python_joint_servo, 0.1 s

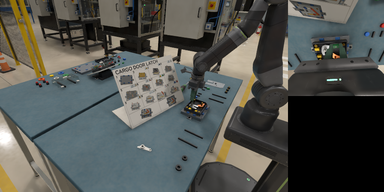R joints -24 25 115 0 40 23, 387 72 69, 0 0 -100, 2 -100 0, 19. Torso joints 487. Base. Camera 141 887 553, 51 -69 -52, -80 -60 2
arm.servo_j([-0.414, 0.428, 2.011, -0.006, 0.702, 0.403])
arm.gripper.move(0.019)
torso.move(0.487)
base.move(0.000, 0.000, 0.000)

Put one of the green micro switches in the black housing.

arm.servo_j([-0.418, 0.424, 2.026, -0.005, 0.692, 0.407])
arm.gripper.move(0.000)
